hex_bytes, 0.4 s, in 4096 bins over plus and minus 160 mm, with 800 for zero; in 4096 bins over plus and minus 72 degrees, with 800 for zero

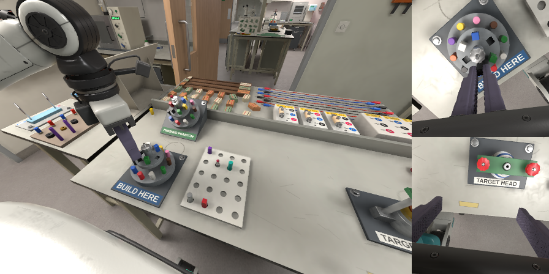R 399 178 48, 0 100 0, 93 0 -36, 128. L -189 277 235, 0 100 0, 67 0 -75, 10. Base. Head 21 43. Camera 381, 0 68 73, 100 0 0

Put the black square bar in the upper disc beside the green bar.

80080080080080080000080080186D80A7F680FFFF800800800800800
